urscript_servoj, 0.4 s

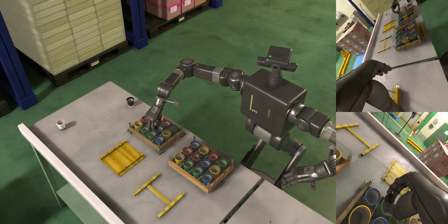R joints 69 76 -60 104 74 -62 19, 496 -391 977, 1 0 -100, 99 16 1, 16, tips 15 31 124, 23 63 125, 6 61 125, -10 43 56, -22 42 51. L joints -12 92 41 103 123 -87 -40, 352 399 1118, 0 1 -100, -50 87 0, 96, tips 15 12 123, 21 -106 124, 4 -106 125, -13 -107 122, -28 -104 102. Torso joints 283. Base. Camera 1262 687 2265, -47 -58 -66, -76 65 -4
servoj([1.1998, 1.3303, -1.0484, 1.8164, 1.3001, -1.0761, 0.3325]) # right
rq_move(213) # right
set_thumb([0.015, 0.031, 0.124]) # right
set_index([0.023, 0.063, 0.125]) # right
set_middle([0.006, 0.061, 0.125]) # right
set_ring([-0.010, 0.043, 0.056]) # right
set_little([-0.022, 0.042, 0.051]) # right
servoj([-0.2015, 1.6090, 0.7084, 1.7905, 2.1504, -1.5225, -0.6928]) # left
rq_move(0) # left
set_thumb([0.015, 0.012, 0.123]) # left
set_index([0.021, -0.106, 0.124]) # left
set_middle([0.004, -0.106, 0.125]) # left
set_ring([-0.013, -0.107, 0.122]) # left
set_little([-0.028, -0.104, 0.102]) # left
set_torso([0.283])
set_base([0.000, 0.000, 0.0000])

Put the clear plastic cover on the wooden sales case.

servoj([1.1041, 1.5499, -1.0586, 1.8359, 1.4501, -0.9148, 0.1726]) # right
rq_move(252) # right
set_thumb([0.015, 0.057, 0.114]) # right
set_index([0.021, 0.050, 0.120]) # right
set_middle([0.005, 0.048, 0.119]) # right
set_ring([-0.010, 0.044, 0.056]) # right
set_base([0.000, 0.000, -0.0001])
